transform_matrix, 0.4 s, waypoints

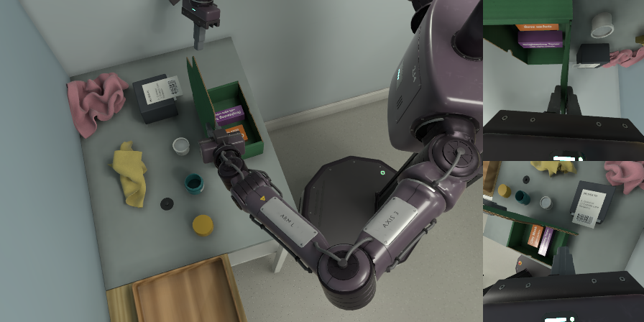R 667 -133 1031, 6 42 -90, 78 -59 -22, 0. L 587 89 973, 46 -78 -42, 88 46 11, 8. Base. Camera 404 610 1953, 8 -40 -91, -99 -17 -1
right matrix: 0.629 0.775 0.063 0.667 0.687 -0.591 0.422 -0.133 0.364 -0.223 -0.904 1.031; gripper: 0.000
left matrix: -0.110 0.883 0.457 0.587 0.419 0.458 -0.784 0.089 -0.901 0.105 -0.420 0.973; gripper: 0.008
base: 0.000 0.000 0.000

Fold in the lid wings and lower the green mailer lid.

right matrix: 0.635 0.771 0.046 0.694 0.692 -0.594 0.409 -0.122 0.343 -0.228 -0.911 1.023
left matrix: 0.012 0.862 0.507 0.574 0.485 0.439 -0.757 0.082 -0.874 0.255 -0.413 0.969; gripper: 0.000
